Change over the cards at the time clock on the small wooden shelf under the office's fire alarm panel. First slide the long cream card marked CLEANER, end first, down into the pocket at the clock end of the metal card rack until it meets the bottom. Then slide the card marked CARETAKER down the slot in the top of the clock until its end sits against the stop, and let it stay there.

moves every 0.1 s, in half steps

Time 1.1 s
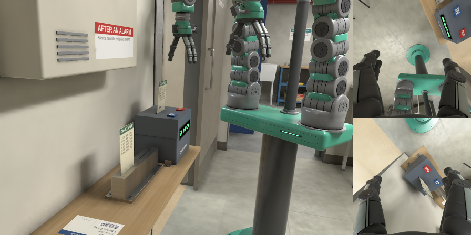C514 R504515555500600500560500420126t500425646i512574647m488574647e552427591 L554504487500600500440500580126t500575645i512426647m488426647e607424520

hold
R498500496499498502500t500506500i500494500m500494500
R495502493498494503500t500512500i500489500m500489500
R494506487498492508500t500511500i500489500m500489500
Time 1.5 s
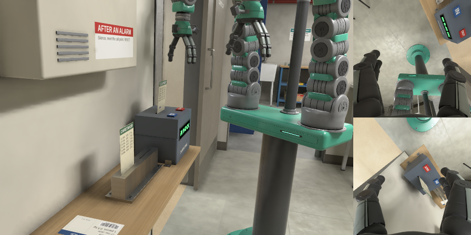C514 R503515554498600499563501422114t500434646i512565647m488565647e552427591 L554504487500600500440500580126t500575645i512426647m488426647e607424520

R489508482496488511500t500509499i500490499m500490499
R489508480495484513500t500507500i500489500m500489500
R489508480494484515500t500506500i500489500m500489500
R489510480494486515500t500506500i500488500m500488500
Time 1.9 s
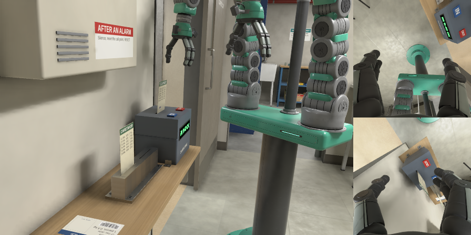C514 R501516550490599496569504428094t500442646i512553647m488553647e555428591 L554504487500600500440500580126t500575645i512426647m488426647e607424519

R489510480494486515500t500506500i500489500m500489500
R489508480495484516500t500507500i500489500m500489500
R489506480495484516500t500508500i500488500m500488500
R487506479495484513500t500509500i500488500m500488500
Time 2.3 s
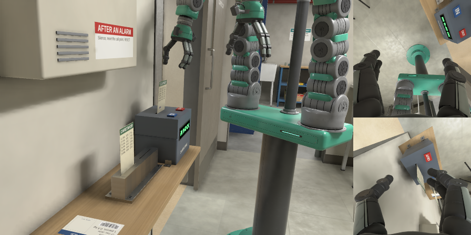C514 R497519545479597490577510437069t500452646i512538647m488538647e558429590 L554504487500600500440500580126t500575645i512426647m488426647e607424519

R488508481495486513500t500509500i500488500m500488500
R488508481495486513500t500509500i500495500m500495500
R491508483495486513500t500510500i500495500m500495500
R490506481495486513500t500512500
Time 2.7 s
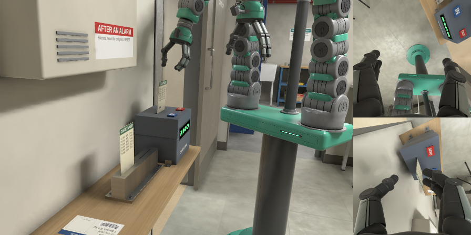C514 R495520541472595484582515445049t500463646i512529647m488529647e558430590 L554504487500600500440500580126t500575645i512426647m488426647e607424519

R491506483495488513500t500502499i500496499m500496499
R490506485496488511500t500505499i500494499m500494499
R492506486497488510500t500501500i500499500m500499500
R492508486495490509500t500506500i500498500m500498500
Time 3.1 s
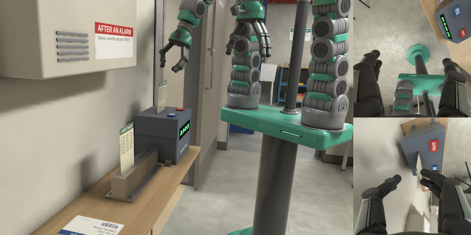C514 R493522537466592478586520452040t500469645i512525646m488525646e559431591 L554504487500600500440500580126t500575645i512426647m488426647e607424519

R491506488495492509500t500503500i500503500m500503500
R493506489498492508500
R493504489498492508500
R494504490496492507500
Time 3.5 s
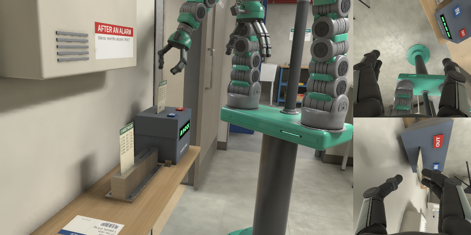C514 R491523535462589474587524457040t500471645i512528646m488528646e559432591 L554504487500600500440500580126t500575645i512426647m488426647e607424519

R495504493496492507500
R495504493499494506500
R495504493500496504500
R497504494498496503500
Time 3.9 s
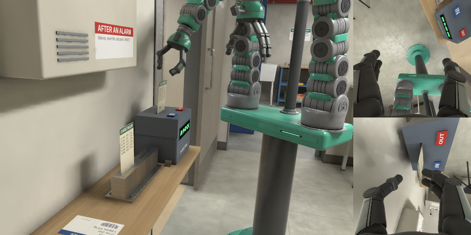C514 R490523533460587471588527460040t500471645i512528646m488528646e558433591 L554504487500600500440500580126t500575645i512426647m488426647e607424520

R498502496498496503500
hold
R500502500
hold
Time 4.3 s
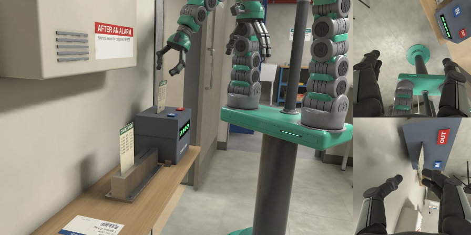C514 R489524532459586470588528461040t500471645i512528646m488528646e558433592 L554504487500600500440500580126t500575645i512426647m488426647e607424520

hold
R501502498
R498516492t500505500i500496500m500496500
R495532485
R493540484t500505500i500496500m500496500
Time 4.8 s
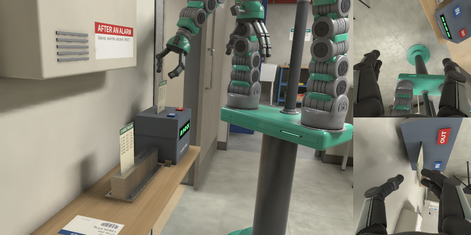C514 R489526531460587470588528461036t500474645i512526646m488526646e557435589 L554504487500600500440500580126t500575645i512426647m488426647e607424520

R494538483499498502500t500504500i500496500m500496500
R492538482t500503500i500496500m500496500
R494538483i500499500m500499500
R494538483t500506498i500496499m500496499
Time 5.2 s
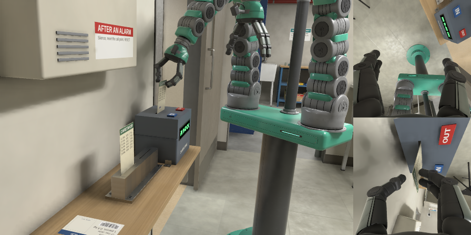C514 R488535528460586470588528462026t500478645i512522646m488522646e553439584 L554504487500600500440500580126t500575645i512426647m488426647e607424520

R494536483t500501500i500500501m500500501
R495528485t500504499i500497499m500497499
R498518492t500498501i500500501m500500501
R499508497
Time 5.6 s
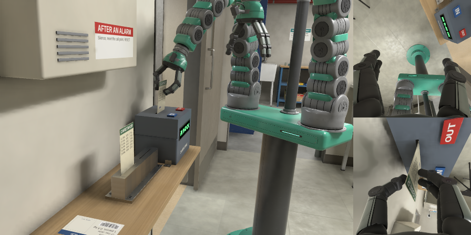C514 R487542524459586470588528462021t500482645i512520646m488520646e551443579 L554504487500600500440500580126t500575645i512426647m488426647e607424520

hold
R500500500
hold
Rt500504501i500496500m500496500
Ri500492497m500492497
